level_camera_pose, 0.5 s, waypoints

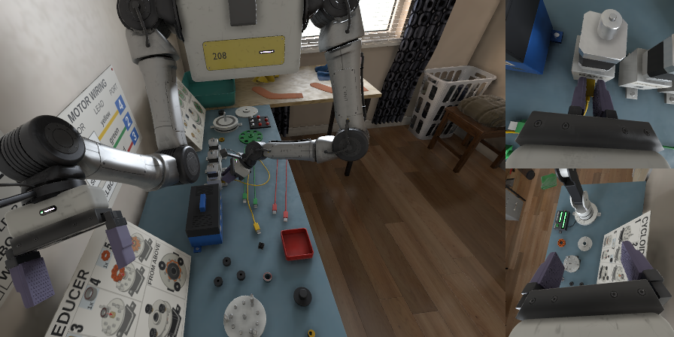R -233 293 145, 34 66 -67, -92 9 -39, 94. L -139 660 710, -74 66 -8, -10 0 100, 15. Base. Camera 1480, -3 66 75, 100 5 0
R442573286534566433408509461094 L465665427426566492490500600015 B500500500

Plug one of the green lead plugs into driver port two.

R442573286535566433408509461094 L466665428426567492489500599028
